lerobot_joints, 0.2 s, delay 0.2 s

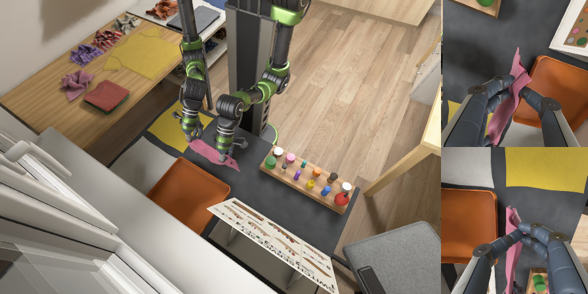R joints -41 8 110 -21 -82 -151, 461 58 157, 0 0 -100, -99 -14 0, 0, tips 0 5 141, 12 15 145, -12 15 146. L joints -4 -7 125 -11 -80 -165, 461 218 154, 0 1 -100, 97 23 0, 0, tips 0 6 146, 12 -8 147, -12 -8 147. Torso joints 623. Base. Camera 831 509 1000, -40 -34 -85, -56 83 -7
{"right_j1.pos": -41.1, "right_j2.pos": 7.6, "right_j3.pos": 109.6, "right_j4.pos": -20.9, "right_j5.pos": -82.3, "right_j6.pos": -150.6, "right_grip.pos": 0, "right_thumb_x.pos": 0.0, "right_thumb_y.pos": 4.8, "right_thumb_z.pos": 141.3, "right_index_x.pos": 11.5, "right_index_y.pos": 14.7, "right_index_z.pos": 145.3, "right_middle_x.pos": -11.5, "right_middle_y.pos": 15.0, "right_middle_z.pos": 145.6, "left_j1.pos": -3.9, "left_j2.pos": -6.9, "left_j3.pos": 125.5, "left_j4.pos": -11.2, "left_j5.pos": -80.0, "left_j6.pos": -165.2, "left_grip.pos": 0, "left_thumb_x.pos": 0.0, "left_thumb_y.pos": 6.2, "left_thumb_z.pos": 145.7, "left_index_x.pos": 11.5, "left_index_y.pos": -7.6, "left_index_z.pos": 147.0, "left_middle_x.pos": -11.5, "left_middle_y.pos": -8.1, "left_middle_z.pos": 146.6, "t1.pos": 622.9, "forward.pos": 0.0, "left.pos": 0.0, "turn_left.pos": 0.0}

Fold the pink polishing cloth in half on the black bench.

{"right_j1.pos": -41.5, "right_j2.pos": 6.9, "right_j3.pos": 109.1, "right_j4.pos": -21.2, "right_j5.pos": -81.4, "right_j6.pos": -149.9, "right_grip.pos": 0, "right_thumb_x.pos": 0.0, "right_thumb_y.pos": 17.2, "right_thumb_z.pos": 133.5, "right_index_x.pos": 11.5, "right_index_y.pos": 3.2, "right_index_z.pos": 140.7, "right_middle_x.pos": -11.5, "right_middle_y.pos": 2.1, "right_middle_z.pos": 140.3, "left_j1.pos": -3.8, "left_j2.pos": -7.8, "left_j3.pos": 125.2, "left_j4.pos": -10.9, "left_j5.pos": -78.8, "left_j6.pos": -165.4, "left_grip.pos": 0, "left_thumb_x.pos": 0.0, "left_thumb_y.pos": -5.6, "left_thumb_z.pos": 140.5, "left_index_x.pos": 11.5, "left_index_y.pos": 2.4, "left_index_z.pos": 143.0, "left_middle_x.pos": -11.5, "left_middle_y.pos": 0.7, "left_middle_z.pos": 142.9, "t1.pos": 622.9, "forward.pos": 0.0, "left.pos": 0.0, "turn_left.pos": 0.0}
